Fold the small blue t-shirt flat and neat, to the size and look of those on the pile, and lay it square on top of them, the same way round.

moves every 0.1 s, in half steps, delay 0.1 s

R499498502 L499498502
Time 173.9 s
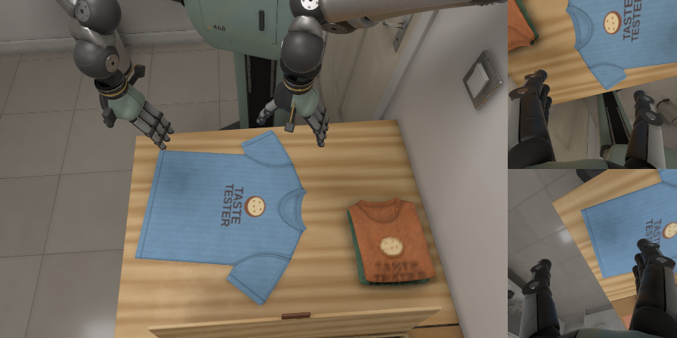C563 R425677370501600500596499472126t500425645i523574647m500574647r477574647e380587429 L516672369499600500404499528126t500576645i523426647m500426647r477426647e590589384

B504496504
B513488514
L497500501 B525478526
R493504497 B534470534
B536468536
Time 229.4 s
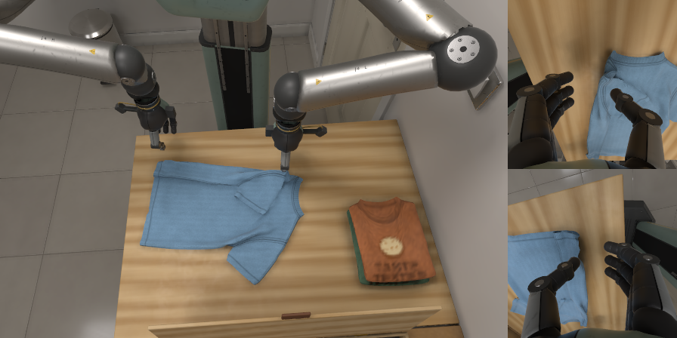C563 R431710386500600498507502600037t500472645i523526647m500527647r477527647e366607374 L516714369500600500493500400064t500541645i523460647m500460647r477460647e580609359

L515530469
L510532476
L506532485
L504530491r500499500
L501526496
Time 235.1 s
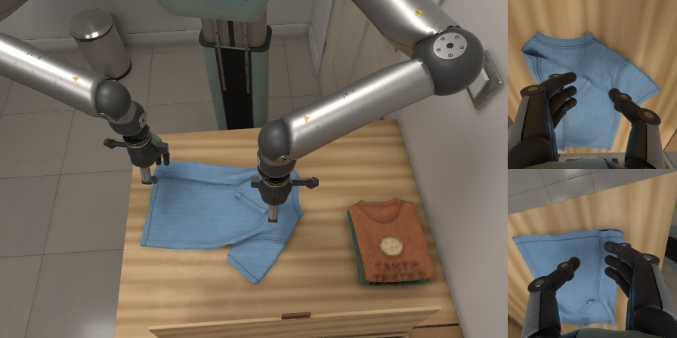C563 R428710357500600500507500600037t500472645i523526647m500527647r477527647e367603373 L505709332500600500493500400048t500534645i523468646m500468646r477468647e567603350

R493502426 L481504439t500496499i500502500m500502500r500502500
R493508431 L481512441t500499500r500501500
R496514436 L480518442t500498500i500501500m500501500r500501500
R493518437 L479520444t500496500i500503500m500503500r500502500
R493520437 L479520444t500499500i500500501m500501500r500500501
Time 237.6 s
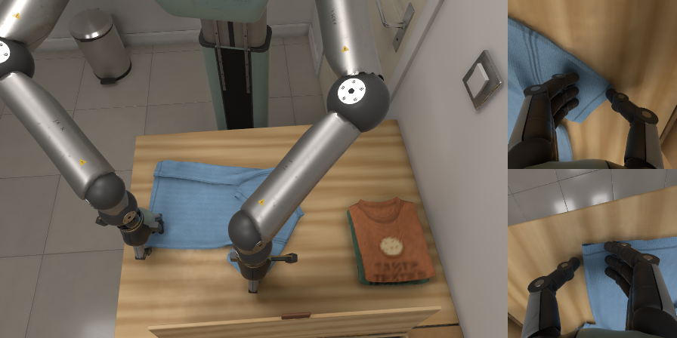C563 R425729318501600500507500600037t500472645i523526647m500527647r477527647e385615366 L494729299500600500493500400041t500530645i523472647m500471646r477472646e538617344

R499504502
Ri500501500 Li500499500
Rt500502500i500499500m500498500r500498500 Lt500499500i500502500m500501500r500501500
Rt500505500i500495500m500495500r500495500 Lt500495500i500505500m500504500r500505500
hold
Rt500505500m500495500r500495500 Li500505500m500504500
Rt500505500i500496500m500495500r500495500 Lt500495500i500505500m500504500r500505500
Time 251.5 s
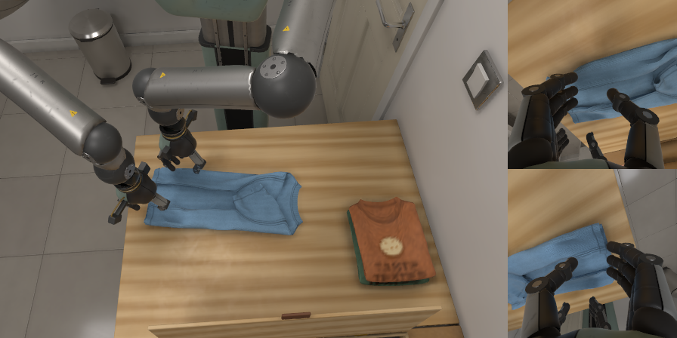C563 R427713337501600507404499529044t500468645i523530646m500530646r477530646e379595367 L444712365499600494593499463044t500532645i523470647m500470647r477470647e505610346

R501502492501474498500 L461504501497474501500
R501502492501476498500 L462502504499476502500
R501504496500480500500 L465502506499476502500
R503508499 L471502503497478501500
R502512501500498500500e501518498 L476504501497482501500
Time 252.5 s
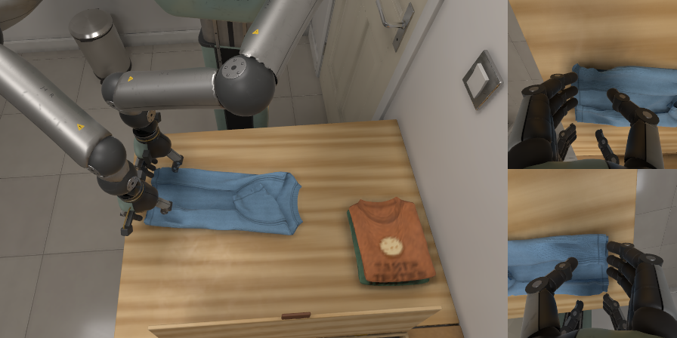C563 R427718335501600508400500507044t500468645i523530646m500530646r477530646e381600366 L429718366500600492600500493044t500532645i523470647m500470647r477470647e493616352

L504502501
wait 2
L501498503
hold
L503498503
R504498501
L504498501
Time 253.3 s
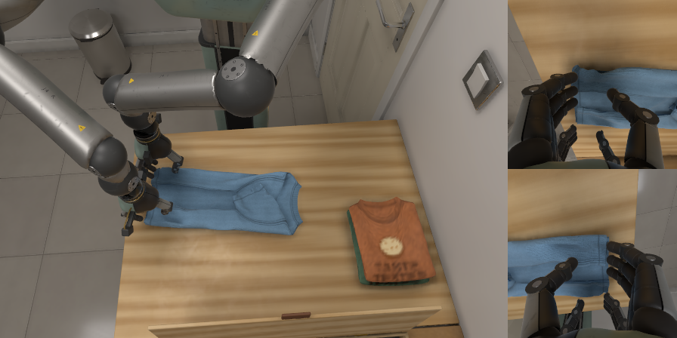C563 R427718335501600508400500507044t500468645i523530646m500530646r477530646e381600366 L429718366499600492600500493044t500532645i523470647m500470647r477470647e493616352

hold
hold
hold
R503510503 L500512500
R505522504 L498524499
R505528504 L497528501
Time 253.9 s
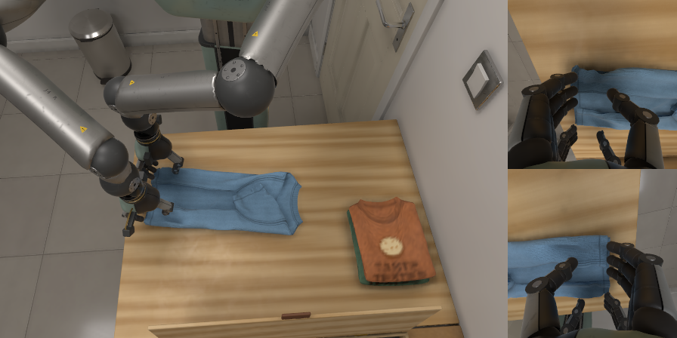C563 R428721335501600508400500507044t500468645i523530646m500530646r477530646e382602366 L429721366500600492600500493044t500532645i523470647m500470647r477470647e492618352

R504528501 L497526501
R504524501 L499524504
R501520503 L501520503
R501514503 L504514501
R501512503 L504512501
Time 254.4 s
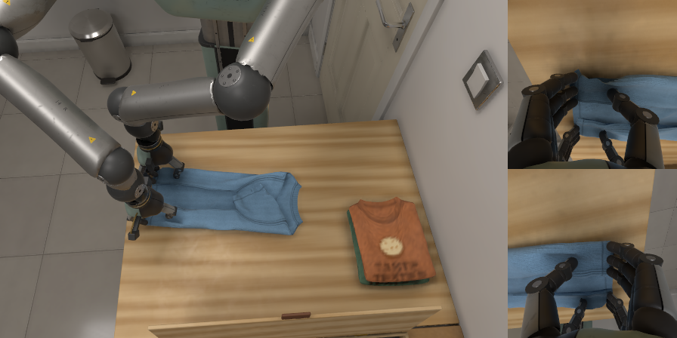C563 R428727335501600508400500507044t500468645i523530646m500530646r477530646e384606365 L429728366500600492600500493044t500532645i523470647m500470647r477470647e491622354

R502508501 L502508501
R502506501 L501506503
hold
hold
Rt500502500i500499500m500499500r500499500 L502506501t500498500i500501500m500501500r500502500
Rt500505500i500496500m500496500r500496500 Lt500495500i500504500m500505500r500505500
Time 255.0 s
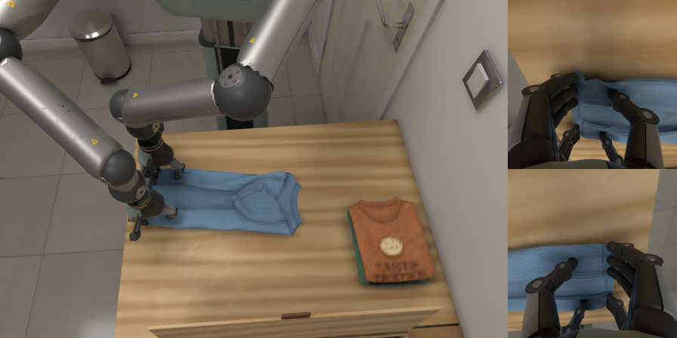C563 R428729335501600508400500507044t500468645i523530646m500530646r477530646e385607365 L428729366499600492600501493044t500532645i523471646m500471646r477471647e492623354

R502502501 Lr500505500
Rt500505500m500496500r500496500 Lt500495500i500504501r500505500
Rt500505500i500496500m500496500r500496500 Lt500495500i500504501m500504501r500505500
Rt500505500m500496500r500496500 Lt500495500i500504501m500504501r500505500
Rt500505500i500496500r500496500 Lt500495500i500505500m500504500r500505500
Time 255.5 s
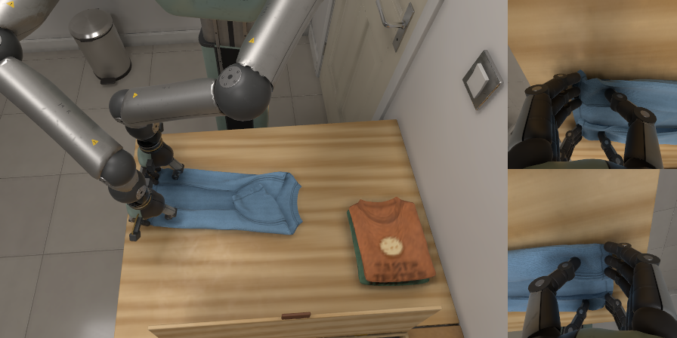C563 R428729335501600508400500507034t500474645i523525646m500525646r477524646e385607365 L428728366499600492600501493035t500527645i523475647m500475647r477478647e491623354

Rt500505500i500496500m500496500r500496500 Lt500494500i500505500m500505500r500505500
Rt500505500r500496500 Lt500494500i500505500m500505500r500505500
Rt500505500i500496500m500497500r500496500 Lt500494500i500505500m500505500r500505500
Rt500505500i500496501m500497501r500496500 Lt500494500i500505500m500505500r500505500
Rt500505500m500497501r500496500 Lt500494500i500504500m500505500r500505500
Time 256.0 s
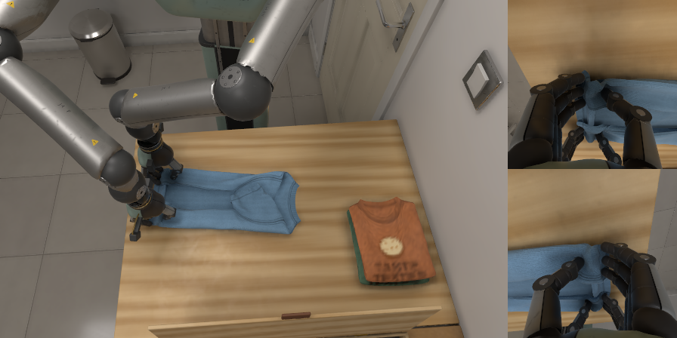C563 R428729335501600508400500507024t500480645i523520646m500521646r477519646e385607365 L428729366499600492600500493023t500521645i523481646m500481646r477485647e491623354

Rt500505500i500496500m500497501r500496500 Lt500494500i500504501r500505500
R501504503t500505500i500495500m500496500r500496500 Lt500494500i500504501m500504501r500505500
Rt500505500i500495500m500495500r500496500 Lt500494499i500504500m500504500r500505500
Rt500505500i500495500r500496500 Lt500493499i500505500m500505500r500505500
Rt500505500i500495500m500496500r500495500 Li500505500m500505500r500506500
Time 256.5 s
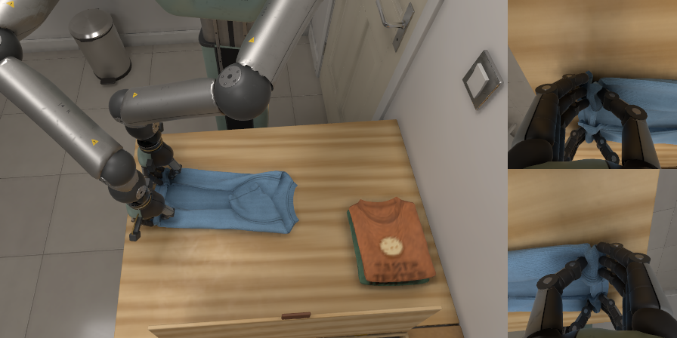C563 R428729335501600508400500507015t500484645i523515647m500517646r477515646e385607365 L428728366499600492600500493012t500515645i523486646m500485647r477491647e491623354

Rt500506500i500495500m500495500r500495500 Lt500494499i500505500m500505500r500506499
Rt500506499i500495500r500495500 Lt500499499i500505500m500505500r500507499
Rt500501499i500495500m500495500r500495500 Li500505500m500505500r500507499
Ri500494500m500495500r500495500 Li500505500m500506500
Ri500494500m500495500r500494500 Lt500499500i500505500m500506500
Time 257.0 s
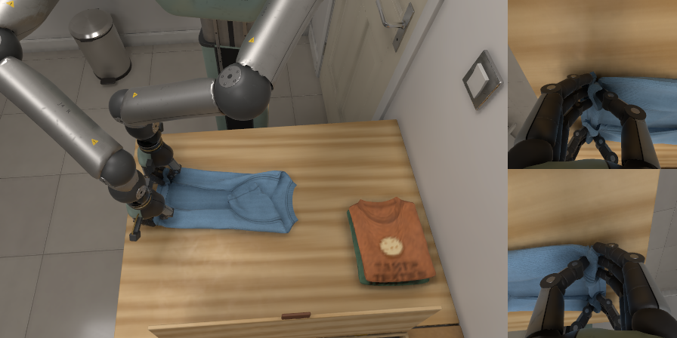C563 R428729335501600508400500507009t500486645i523509647m500513647r477509647e385607365 L428728366499600492600501493008t500515645i523492647m500489647r477496647e491623354

Ri500494500m500495500r500494500 Lt500499500i500505500m500503500
Ri500494500m500495500r500494500 Lt500499500i500505500m500501499
Ri500494499m500495500r500493499 Li500506499m500500499
Rm500494500 Lt500496499i500502499m500503499
Rt500502500i500496499m500494500 Lt500493497i500502498m500505499r500504498
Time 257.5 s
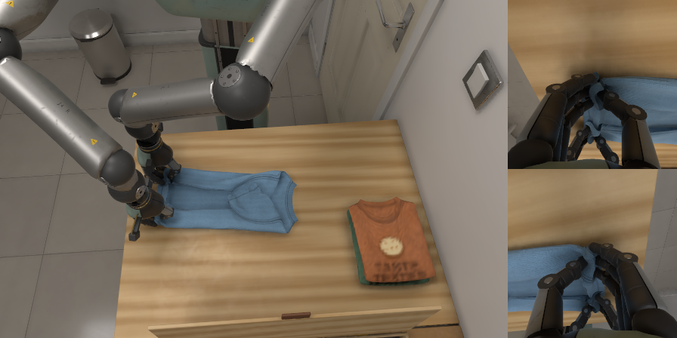C563 R428728335501600508400500507007t500484646i523503647m500509647r477503648e384607365 L428728366499600492600500493008t500516646i523496647m500490647r477497647e491623354

Rt500505498i500497499m500498499 Lt500490496i500503498m500506498r500506497
Rt500509497i500495498m500497498r500495498 Lm500506498
Rt500511496i500494498m500496498r500494498 Lr500505498
Rr500494497 Lt500492497
hold
Ri500496498 L506506502
hold
Rr500496498
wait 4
R501506503
L506508502
hold
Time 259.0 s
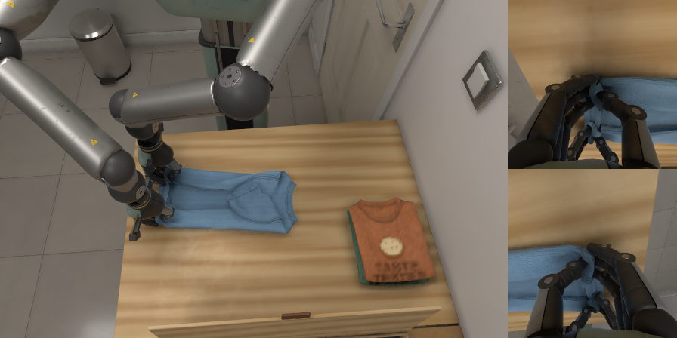C563 R428729335501600508400500507006t500485645i523501647m500509647r477501647e384607365 L428729366499600492600500493005t500514645i523496646m500491646r477498647e491623354

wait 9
R503496503501500498500 L506498502501500498500
R506486502499500497500 L506486502500500496500
R508474501500500496500 L507474503500500496500
R510462502500500496500 L510462502500500496500e498472495
R514452503500500496500 L516454502500498496500
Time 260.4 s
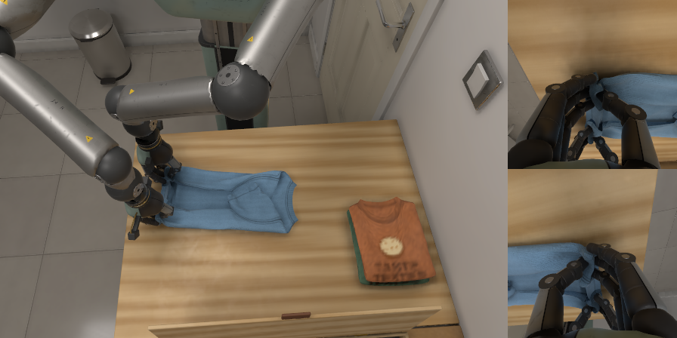C563 R429724335504600508400503507005t500486645i523501647m500509647r477500646e382604366 L430724366502600492600497493005t500514645i523497646m500491647r477499646e491619353

R521448502 L523448503500498496500
R530448501500502496500 L530446499500500496500e510446485
R539446499 L538446498500500496500e515436484
R548444498500500496500 L550446499500500496500e519432484
R560444496500500496500 L558446500500498496500e527418485
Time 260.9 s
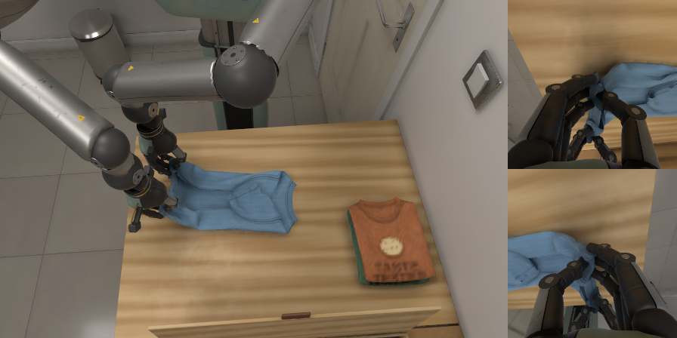C563 R438709334508599507401507507005t500486645i523501646m500509647r477500646e382596366 L438709365506599491600493493005t500514645i523497646m500491647r477500646e495604349

R567450499501500496500 L569450500500498494500e533422487
R577450496500500496500 L576452498e549440485
R581462498 L581460496501500496500e560458485
R586472496499500497500 L586470496500500494500e556448490
R590482495500500496500 L590482497500500494500e555458492
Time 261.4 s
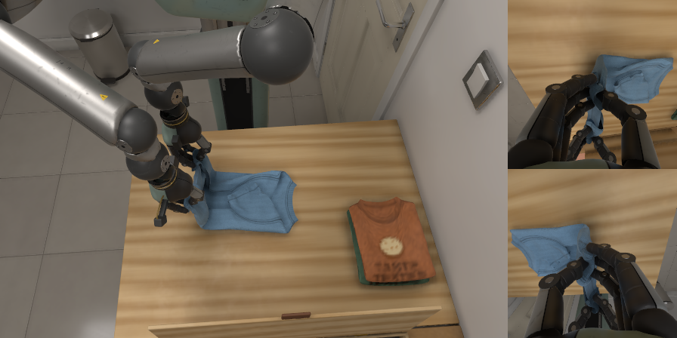C563 R458698333511599507401511507005t500486645i523501646m500509647r477500646e394592363 L459698364510599491599489494005t500514645i523497646m500491647r477500646e508587346

R590492495500502494500 L591492498e566476490
R588508496500502496500 L590510497500498496500
R588522496498500495500 L587522498500498494500
R583532497498500495500 L581532498500500494500
R576542498498500495500 L576540498500500494500e558538491
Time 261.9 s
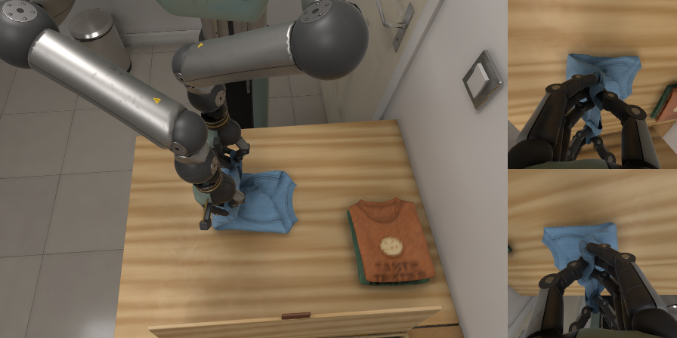C563 R483701332515599507401515508005t500486645i523501646m500509647r477500646e412597360 L483701363514599491599485494005t500514645i523497646m500491647r477500646e524586343

R568548497500500496500 L569548500e552542493
R561552499500500496500 L562552501500500496500
R552550499498502495500 L552550499500500496500
R543548500498502495500 L543548500500500496500
R532542500498500495500 L534542501500500496500e528542500
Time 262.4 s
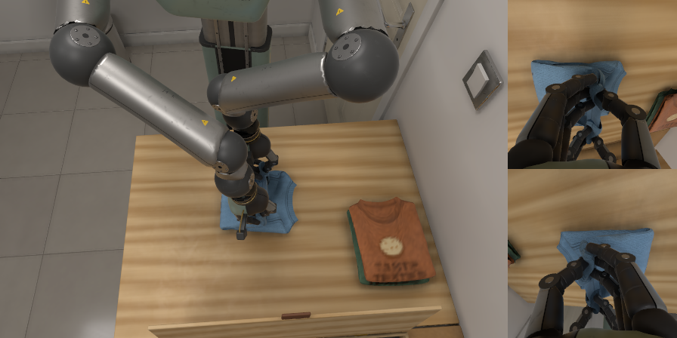C563 R499715331519598507402519508005t500486645i523500646m500509647r477500646e428609362 L499715362518598491598481495005t500514645i523497646m500491647r477500646e535597342

R526534500498500495500 L527534502500500496500e529548503
R519524501498500495500e519524507 L518524503500500496500e515536500
R512516503500500496500 L512514503500500496500e504518501
L504506501
R499504504
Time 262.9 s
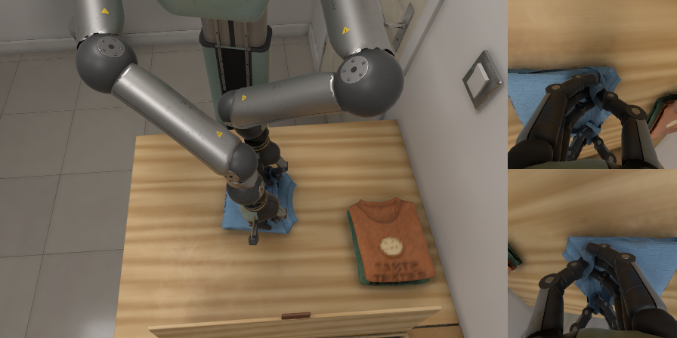C563 R504722331523597506403522508005t500486645i523500646m500509647r477500646e433615363 L505722362522597491597478495005t500514645i523497646m500491647r477500646e538605343

R497498501498502499500
L499498504
hold
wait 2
R497498503 L497500503
R495498502
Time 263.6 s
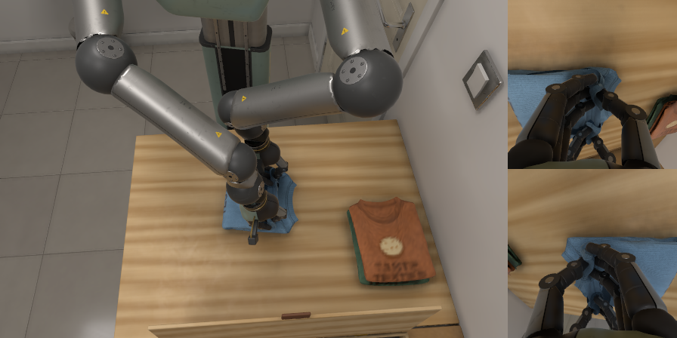C563 R504722331523597506403522509005t500486645i523500646m500509647r477500646e432615363 L505722362522597491597478495005t500514645i523497646m500491647r477500646e538605343

hold
hold
hold
R493490501 L492490503
R487478501 L486480503
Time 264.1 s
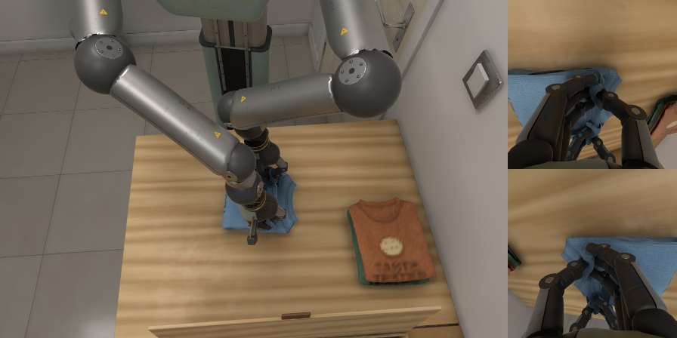C563 R503721330523597506403522509005t500486645i523500646m500509647r477500646e431614363 L504721362522597491597478495005t500514645i523497646m500491647r477500646e538605342

R476468501499500502500 L477470504
R468464504500500504500 L470462505499500502500
R464458505500500504500 L464458505499500504500
R461458506500500504500 L461460506500500504500
R457462504500500504500 L460462503500500504500
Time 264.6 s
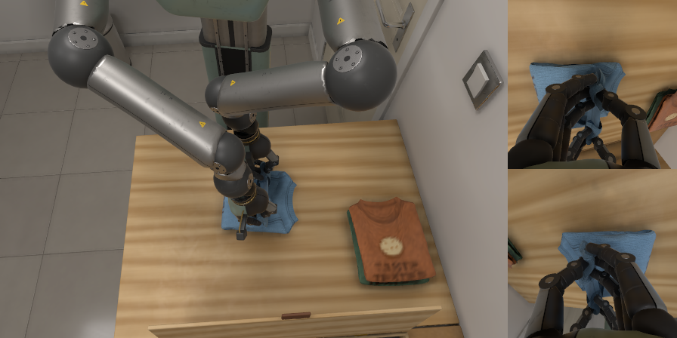C563 R495712331520598506402519508005t500486645i523500646m500509647r477500646e423606361 L496712362519598491598481494005t500514645i523497646m500491647r477500646e534599342

R460468503500500504500 L462468504500500504500
R466478504500500504500 L468480504500500504500
R479490504500498504500 L477492504500500504500
R495506502501498503500 L494506504
R508518501 L509518504
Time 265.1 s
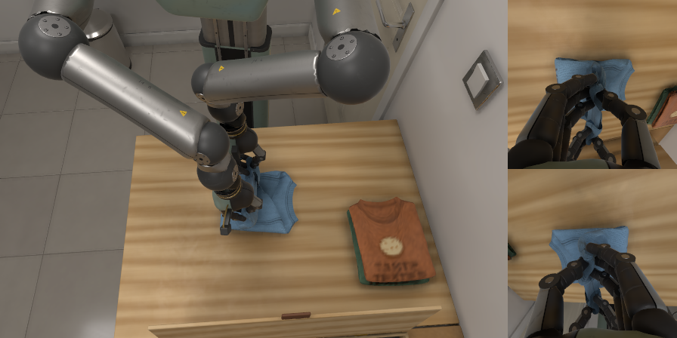C563 R488708331517598506402516508005t500486645i523500646m500509647r477500646e418602360 L489708363515598491599484494005t500514645i523497646m500491647r477500646e532597342

R519528501 L519528501e511516500
R523534501 L523534501e515520500
R522536500 L523536501e520524499
R520534499 L521534502
R516530502 L516528502
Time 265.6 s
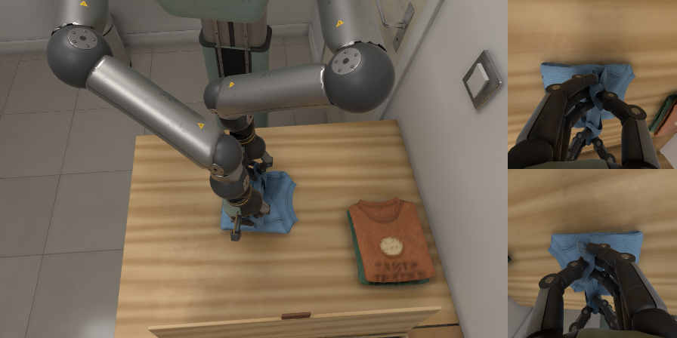C563 R494717331516598507402516508005t500486645i523500646m500509647r477500646e426609361 L495717362515598491599484494005t500514645i523497646m500491647r477500646e535603342

R512524503 L512524503
R506518500 L508520501
R504512500 L504514501
R501506503 L501506503
hold
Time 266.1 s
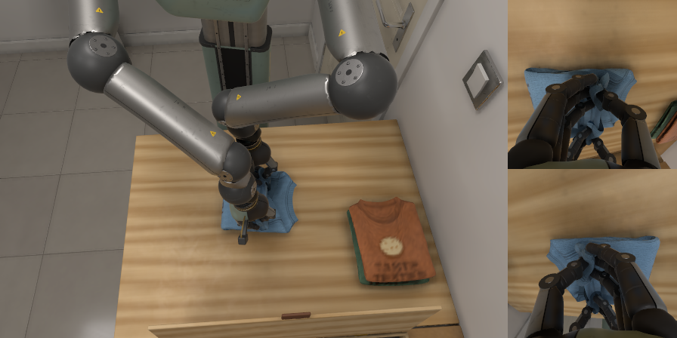C563 R496722331516598507402516508005t500486645i523500646m500509647r477500646e430613362 L497722362515598491599484494005t500514645i523497646m500491647r477500646e537606342

hold
hold
R493486501 L492486503
R488474502 L483474504
R477460504499500502500 L474460505499500502500
R467450506500500504500 L467450506500500504500
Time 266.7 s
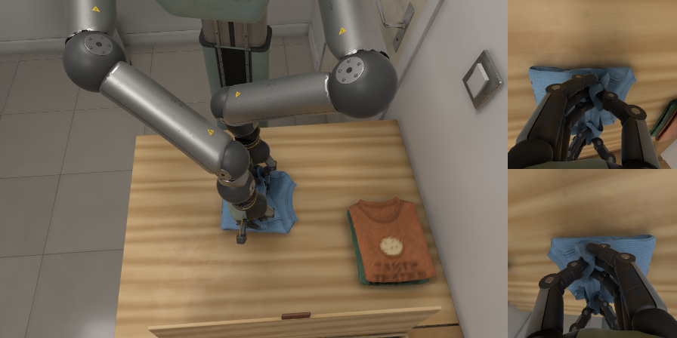C563 R495718331516598506402516508005t500486645i523500646m500509647r477500646e426609361 L495719362515598491599485494005t500514645i523497646m500491647r477500646e536603342

R455444506501500507500 L457444504500500506500
R450442506501500509500 L450444506501500507500e480462501
R441444507501500509500 L441446507501500507500e474462500
R433446506501500509500 L433448506501500509500e471468501
R429456506501500509500 L431458507501500509500e471478501
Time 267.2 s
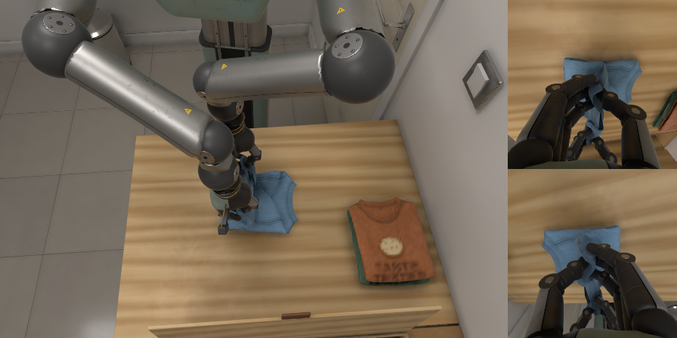C563 R482704332509599506401509508005t500486645i523500646m500509647r477500646e415597360 L482704363508599492599491494005t500514645i523497646m500491647r477500646e530593342

R431466507503500510500 L431468507501502509500e467486502
R437478507503498510500 L439480508501502509500e469494503
R446488506501498509500 L448490505501500509500
R464500505500500506500 L464500505500500506500
R480504503 L481504503
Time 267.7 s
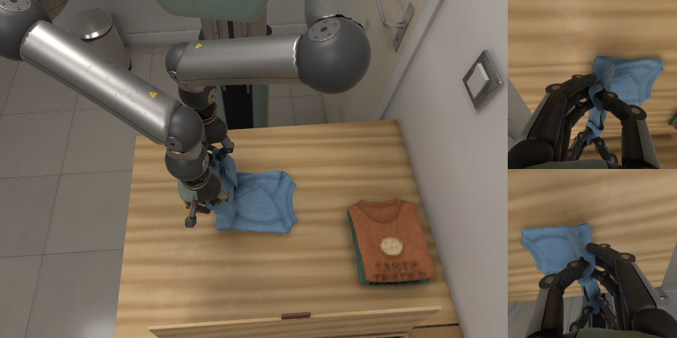C563 R465698333502600507400501507005t500486645i523500646m500509647r477500646e406591361 L465698364500600493600499493005t500514645i523497646m500491647r477500646e522592343

R503510503 L504510501
R523514501 L523514501
R542520497501500498500 L542520502501500498500
R555528498 L554528500500500496500
R558534500500500496500 L559534498500498494500
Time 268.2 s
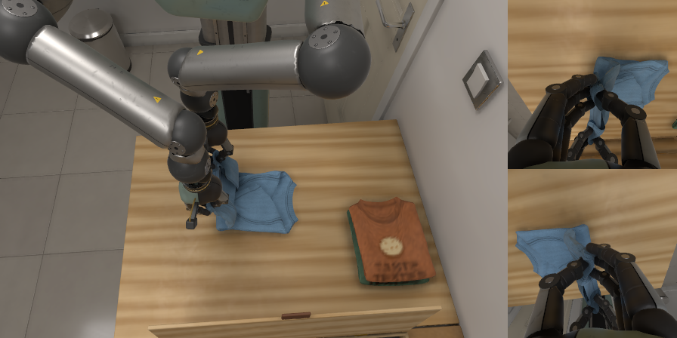C563 R470702333502600508400501507005t500486645i523500646m500509647r477500646e414596360 L470702364501600492600499493005t500514645i523497646m500491647r477500646e527595342

R559538498499500491500 L561538499499498493500
R557540497497502490500 L556540499499500491500e526520500
R555540498497502490500 L554540500499500491500e520518499
R550540499498500488500 L549540500499500491500
R544536498497500490500 L545536501499498491500
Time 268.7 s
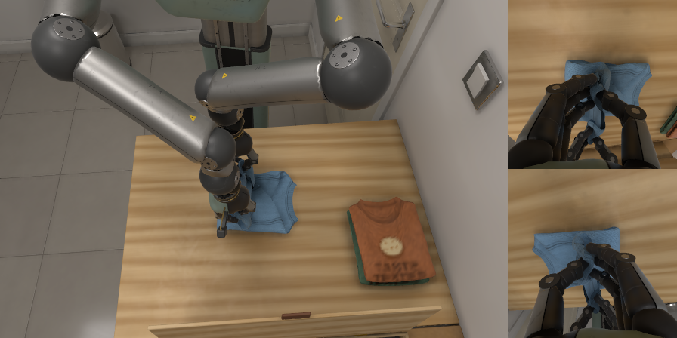C563 R486713331509599507401509508005t500486645i523500646m500509647r477500646e424606361 L486713363508599492599491493005t500514645i523497646m500491647r477500646e534601342

R537532500499502493500 L539532500499498491500
R530526499499502493500 L530526499499500493500
R522520500 L522520500500500496500
R513512501500500496500 L514512503500500496500
R506506502 L507506503
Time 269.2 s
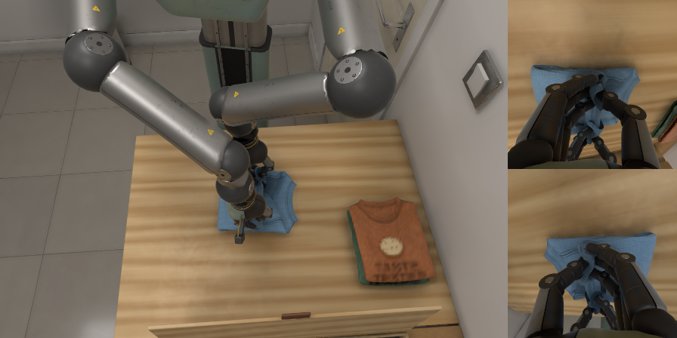C563 R495721331515599507401514508005t500486645i523500646m500509647r477500646e430613362 L495721362514599492599485494005t500514645i523497646m500491647r477500646e536606342

R499500502499500497500
hold
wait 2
Rm500495498
Rt500503498i500504500m500500499r500504500 Lt500497498i500496500m500500499r500497499
R501496503t500494500i500515501m500509500r500515501 L499496502t500506500i500486501m500491500r500485501
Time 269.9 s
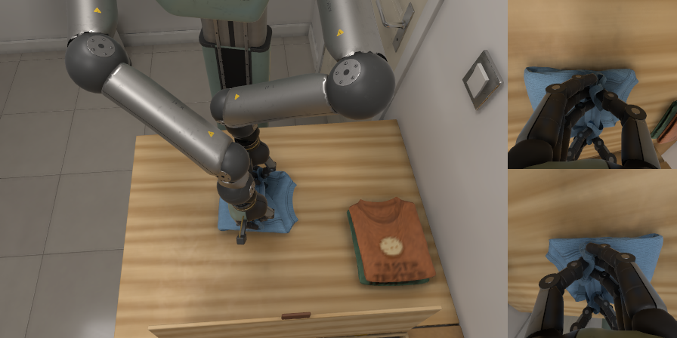C563 R496722331516598507402516508005t500486645i523500646m500509647r477500646e429613362 L496722362515598491599484494005t500514645i523497646m500491647r477500646e536606342

R503496503t500488500i500523501m500515500r500516500 L501494503499500497500t500512500i500481501m500485500r500484500
R506496502500500496500t500487500i500521500m500515499r500521500 L507496503500500496500t500513500i500483500m500485500r500479500
R510496502m500510500 L512496503500500496500i500488500m500490500r500485500
R514496501500500496500t500495500m500504500 L515496500500498496500t500505500i500494500
R521496502499500493500r500504500 L520496499499498493500m500499500r500496500
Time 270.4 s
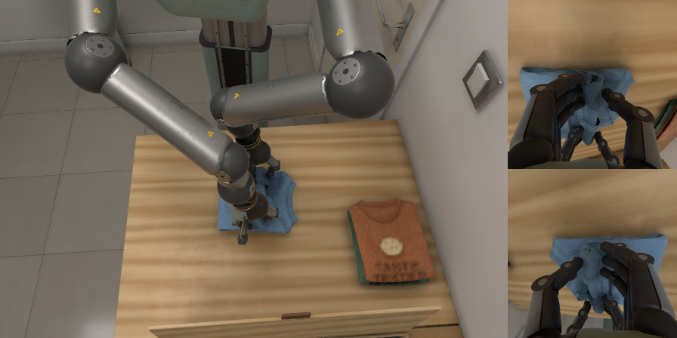C563 R498721331519598506402518508032t500475645i523523647m500524647r477522646e430613362 L498721362518598491598482494032t500525644i523477646m500476647r477478646e536605342

R523496501498502488500 L525496502500500489500r500499500
R528496500499502487500 L528496500499500487500
R530496501499502487500 L530496499497498486500
R532496500500500485500 L532496500500498485500e485498500
R532496500499500487500 L532496500500500485500e488494497
